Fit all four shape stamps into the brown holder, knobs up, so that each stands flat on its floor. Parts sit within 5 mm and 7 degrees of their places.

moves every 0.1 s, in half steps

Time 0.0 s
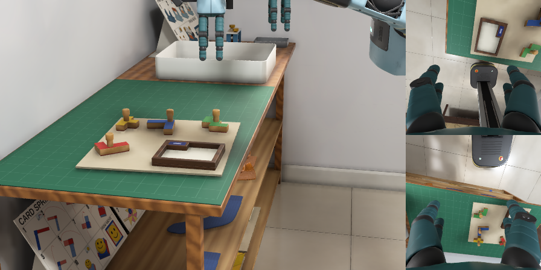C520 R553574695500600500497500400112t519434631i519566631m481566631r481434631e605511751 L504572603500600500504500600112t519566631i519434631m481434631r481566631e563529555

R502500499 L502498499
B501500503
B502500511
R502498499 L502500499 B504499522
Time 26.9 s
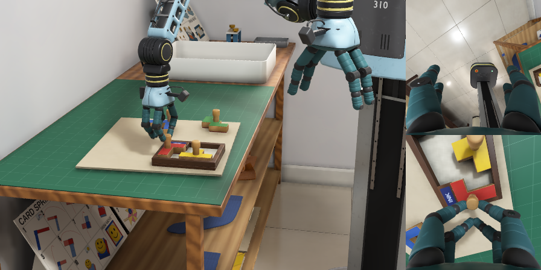C520 R470635629502600498451499413015t519483630i519514630m481505630r481495630e501524673 L554572509500600500428500569112t519566631i519434631m481434631r481566631e630529521

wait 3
R501500502
hold
hold
Rt500510497i500483492m500483491r500517491
Rt500503499i500494498m500494497r500506497
Rt500499500i500501500m500501500r500499500
Rt500497500i500503500m500503500r500497500
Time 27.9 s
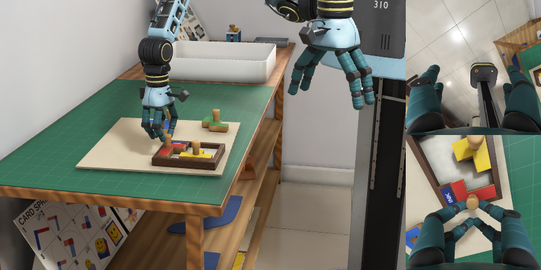C520 R470635629502600498451499413017t519482630i519515630m481507631r481494631e501524673 L555572509500600500428500569112t519566631i519434631m481434631r481566631e629529521

Rt500496500i500504500m500504500r500496500
hold
Rt500499500m500506500r500494500
Rt500502500m500510500r500490500
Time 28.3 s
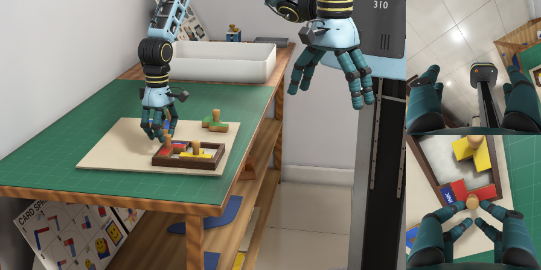C520 R470635629502600498451499413024t519479630i519519630m481511631r481490631e501524673 L554572509500600500428500569112t519566631i519434631m481434631r481566631e629529521

R503496500t500497501i500506500m500514500r500486500
R503484500r500488500
R501468502t500496501
R502450506
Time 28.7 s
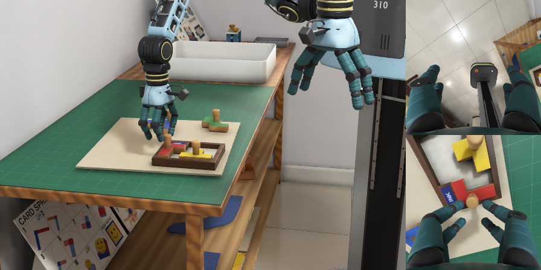C520 R470633629501600498451499413032t519476631i519524631m481524631r481477631e501523674 L554572509500600500428500569112t519566631i519434631m481434631r481566631e630529521

R503438515501500502500
R503448538
R503466568
R500484602501498502500e529490570
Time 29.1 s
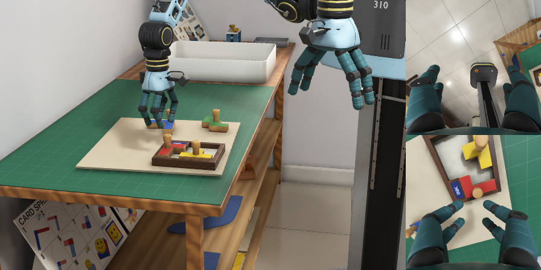C520 R470625634500600498451498413033t519475631i519525630m481525631r481475631e505519681 L555572509500600500428500569112t519566631i519434631m481434631r481566631e630529521

R500496632503496500500e535490578
R500500649503496500500e542490578
R502500658503494500500e546488573
R503500659e547490564
